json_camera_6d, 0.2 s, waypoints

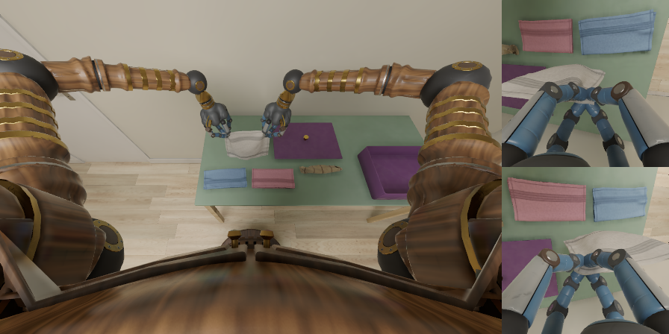R 88 -172 856, -26 52 81, -70 -68 21, 4, tips 0 -13 176, 11 -4 174, -1 11 174, -13 2 176. L -133 -170 856, 26 52 82, -69 69 -22, 4, tips 0 13 175, 10 3 173, -2 -11 174, -12 -2 175. Base. Head 0 62. Camera 1788, 0 -46 -89
{"right": {"position": [0.088, -0.172, 0.856], "rotation": [-0.662, 0.515, -0.544, -0.703, -0.679, 0.213], "gripper": 0.004, "thumb": [0.000, -0.013, 0.176], "index": [0.011, -0.004, 0.174], "middle": [-0.001, 0.011, 0.174], "ring": [-0.013, 0.002, 0.176]}, "left": {"position": [-0.133, -0.170, 0.856], "rotation": [0.672, 0.511, -0.536, -0.694, 0.687, -0.216], "gripper": 0.004, "thumb": [0.000, 0.013, 0.175], "index": [0.010, 0.003, 0.173], "middle": [-0.002, -0.011, 0.174], "ring": [-0.012, -0.002, 0.175]}, "base": [0.000, 0.000, 0.000], "head": [0.000, 1.083]}

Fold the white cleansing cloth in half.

{"right": {"position": [0.085, -0.175, 0.863], "rotation": [-0.663, 0.523, -0.536, -0.702, -0.682, 0.203], "gripper": 0.000, "thumb": [0.000, 0.000, 0.167], "index": [-0.008, 0.000, 0.161], "middle": [0.000, -0.009, 0.161], "ring": [0.009, 0.000, 0.161]}, "left": {"position": [-0.137, -0.173, 0.862], "rotation": [0.675, 0.511, -0.532, -0.691, 0.690, -0.214], "gripper": 0.000, "thumb": [0.000, 0.000, 0.167], "index": [-0.007, 0.001, 0.161], "middle": [0.000, 0.008, 0.162], "ring": [0.008, 0.000, 0.162]}, "base": [0.000, 0.000, 0.000], "head": [0.002, 1.083]}
